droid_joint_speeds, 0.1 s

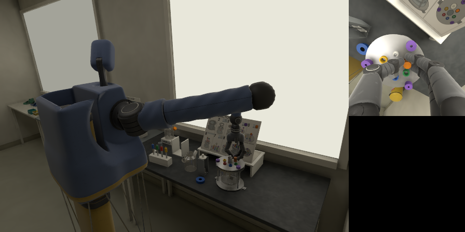R joints 109 53 -124 109 -69 4 -164, 704 -384 193, 0 0 -100, 62 -79 0, 6, tips 0 -17 176, 15 4 176, -15 19 178. Torso joints 805. Base. Camera -448 -1109 954, 63 71 -33, 73 -68 -6

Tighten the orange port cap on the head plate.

[-0.13, 0.07, 0.20, -0.03, -0.13, -0.03, 1.64, 1.00, 0.000, 0.000, 0.000, 0.000, 0.000, 0.000, 0.000, 0.000, 0.000, 0.000, 0.000, 0.000, 0.00]
